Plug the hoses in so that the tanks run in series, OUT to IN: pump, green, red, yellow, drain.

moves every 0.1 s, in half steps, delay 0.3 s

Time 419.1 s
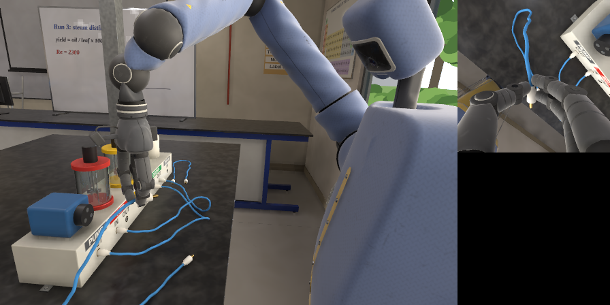C516 R452565392501600501440500580003t500484675i515505677m485513677e518439471

R486352512500530500500
R492358532501538502500
R502370558501554502500
R516390578502566499500e567466489
R526416593502576499500e570468504
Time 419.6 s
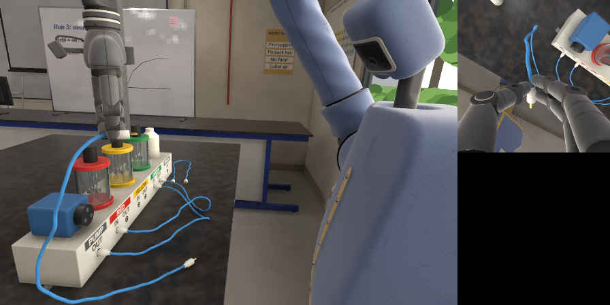C516 R444525382501600500459500591003t500484675i515505677m485513677e532426456

R533440598503584501500e570474516
R539462599503588501500e559484535
R539478596503590501500e552490542
R538492595502592499500e540498557
R538500590502594499500
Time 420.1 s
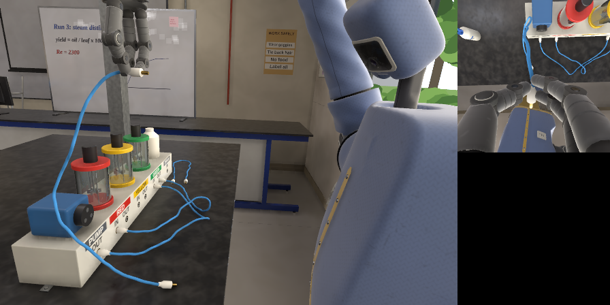C516 R449494405500600499526500597002t500484675i515504677m485513677e551416457

R535510582502590499500
R531516576503586501500e516516568
R525522567504584499500e525510548
R520526556502580499500e514514546
R510534548502580499500e495526561
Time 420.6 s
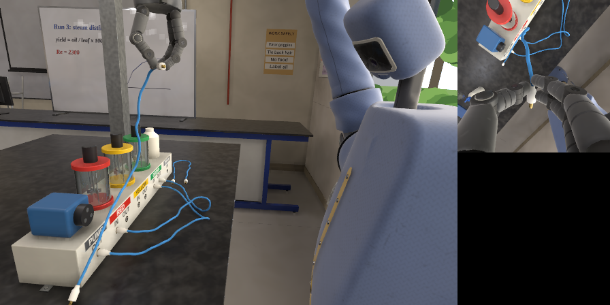C516 R458492428500600499587501549002t500484675i515504677m485513677e562418477

R498552544502584499500e477538570
R486570538503582501500e464546572
R478592524503576501500e451556571
R473608513500570500500e445558562
R468624506500562500500e445558555
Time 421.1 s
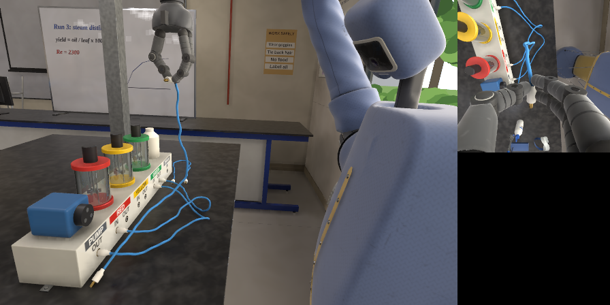C516 R463502447500600500593500464002t500484675i515504677m485513677e563424494

R468634506501554502500e438566555
R469642508501548502500e435576557
R473646510499542503500e435580555
R474646512499538503500e438582551
R475644509499536503500e437582542
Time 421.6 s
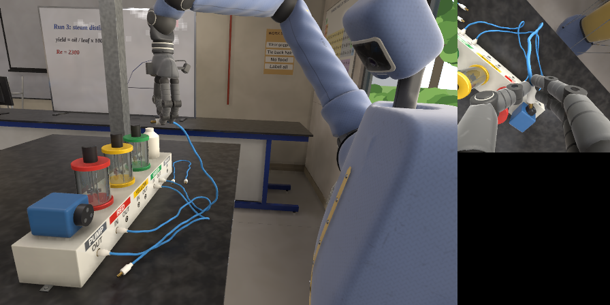C516 R455535453501600501553500415002t500484675i515504677m485513677e548440510

R475646509499534503500i500478488e437584535
R473646510499532503500e437588532
R470644513498532501500e438590526
R467642512499528503500e438592519
R464634511501522502500e440588511
